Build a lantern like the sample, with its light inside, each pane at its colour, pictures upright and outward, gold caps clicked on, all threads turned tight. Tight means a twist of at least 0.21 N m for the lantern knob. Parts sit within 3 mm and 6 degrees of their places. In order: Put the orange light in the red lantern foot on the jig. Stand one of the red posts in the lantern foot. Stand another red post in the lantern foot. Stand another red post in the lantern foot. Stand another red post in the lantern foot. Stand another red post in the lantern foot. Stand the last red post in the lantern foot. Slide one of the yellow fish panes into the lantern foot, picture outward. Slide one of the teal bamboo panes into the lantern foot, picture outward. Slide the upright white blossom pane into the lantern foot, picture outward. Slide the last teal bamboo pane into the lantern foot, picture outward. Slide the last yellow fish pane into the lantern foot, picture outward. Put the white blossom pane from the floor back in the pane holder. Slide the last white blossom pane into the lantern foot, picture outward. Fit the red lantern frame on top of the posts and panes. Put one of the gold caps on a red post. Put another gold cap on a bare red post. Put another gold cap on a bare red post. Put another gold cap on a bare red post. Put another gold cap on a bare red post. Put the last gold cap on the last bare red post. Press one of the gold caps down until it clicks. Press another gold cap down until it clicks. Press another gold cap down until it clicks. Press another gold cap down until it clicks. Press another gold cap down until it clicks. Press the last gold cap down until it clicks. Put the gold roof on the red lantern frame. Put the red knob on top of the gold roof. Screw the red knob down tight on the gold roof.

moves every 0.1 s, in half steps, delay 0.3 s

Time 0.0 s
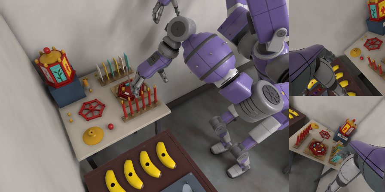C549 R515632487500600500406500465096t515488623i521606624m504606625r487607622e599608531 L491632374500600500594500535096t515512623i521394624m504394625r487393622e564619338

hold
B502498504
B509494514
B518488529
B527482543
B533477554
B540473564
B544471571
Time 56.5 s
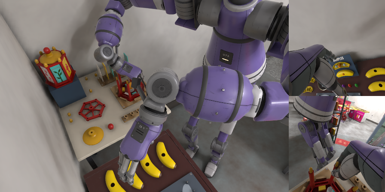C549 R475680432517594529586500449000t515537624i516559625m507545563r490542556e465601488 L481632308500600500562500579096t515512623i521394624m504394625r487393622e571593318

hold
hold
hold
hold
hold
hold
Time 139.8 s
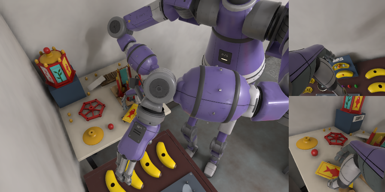C549 R465698400480591463412500548057t515511624i523582625m506583625r490540566e459627462 L479632308500600500562500579096t515512623i521394624m504394625r487393622e570593318

R499518502502504505500e509522495
R499524502e512524498
R500522500e510518502
R500516500e507514503
R500512500e507512505
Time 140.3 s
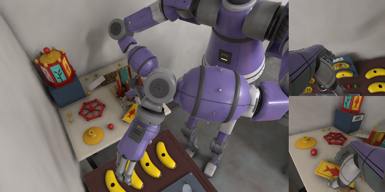C549 R465701400478591464413498549057t515511624i523582625m506583625r490540566e460629461 L479633308500600500562500579096t515512623i521394624m504394625r487393622e570593318

hold
hold
R500502500
hold
R500500500t500503500i500497500m500497500
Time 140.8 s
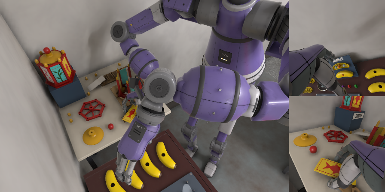C549 R464704400478591464413498549057t515511624i523582625m506583625r490540566e462632462 L479632308500600500562500579096t515512623i521394624m504394625r487393622e570593318

Rt500506500i500495500m500495500
R500500500500498500500t500505500m500495500e505504509
R500500500t500505500i500495500m500495500e507508509
R500500500500502500500t500504500i500496500m500495500e506508507
Rt500504500i500496500m500495500
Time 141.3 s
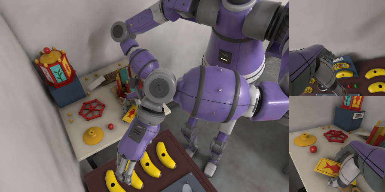C549 R465704400478591464413498549050t515514624i523579625m506579625r490540566e462632462 L479633308500600500562500579096t515512623i521394624m504394625r487393622e570593318

Rt500504500i500496500m500495500
Rt500499500i500501500m500495500
Rt500503499i500499500m500499499
R500498500t500508499i500498500m500499499r500500498
R500494500t501513498i500495500m500498499r500500497e503504508
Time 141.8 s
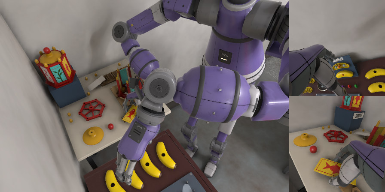C549 R464704400478591464413498549041t515518624i524574625m506572626r490540566e463634463 L479633308500600500562500579096t515512623i521394624m504394625r487393622e570593318

R500488500m500496499e504504510
R500484500i499492499m500495499r500500497e502500510
R500476500t501509499i499490498r500500497
R500474500
R498480499t501510498r500500497
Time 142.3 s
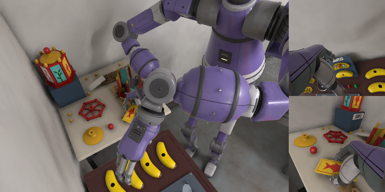C549 R465702400478591464413498549037t515521624i524576626m506570625r490540563e464634464 L479633308500600500562500579096t515512623i521394624m504394625r487393622e570593318

Rt502512498m500499500
hold
Rr500501498
R500498500
R500486500
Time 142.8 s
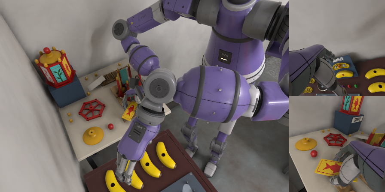C549 R464698400478591464413498549036t514521624i524575625m506569625r490541559e463633465 L479633308500600500562500579096t515512623i521394624m504394625r487393622e570593318

R499468502r500501498
R491444507
R477424514
R448422530510506496500
R425436545522512488500
R407456550533518479500
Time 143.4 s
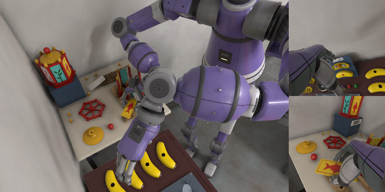C549 R464691400478591464413498549036t514521624i524575625m506569625r490542556e462630467 L479633308500600500562500579096t515512623i521394624m504394625r487393622e570593318

R396472556539522473500t503511498i498491499r500501500e491446516
R397488561542524472500e491466501
R401496567543526470500
R417500578540524467500
R432500591539524464500
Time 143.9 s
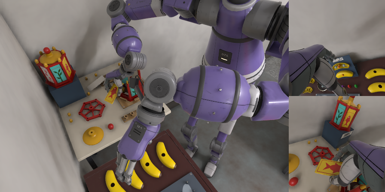C549 R444677413488598487419498559036t515521624i524575625m506569625r490543556e459613476 L479633308500600500562500579096t515512623i521394624m504394625r487393622e570593318

R460502607537524463500
R491504611535524463500
R518504607532524464500e502484512
R536504595530522465500e499472508
R548506594529522462500e498468506
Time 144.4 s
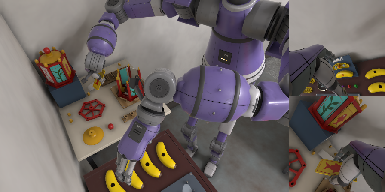C549 R425676437521595522434497575036t516521624i524575626m506569625r490543556e458611475 L479632308500600500562500579096t515512623i521394624m504394625r487393622e570593318

R556512595528522460500e498476504
R559522598522522462500e502490510
R558534594518518466500
R547546574512512477500
R527552544
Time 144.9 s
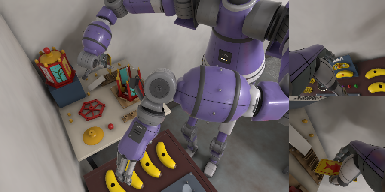C549 R437677465559572537450496587036t516521624i524575626m506569625r490543556e458604477 L479632308500600500562500579096t515512623i521394624m504394625r487393622e570593318

R512538518
R504518506
hold
R500500500
hold
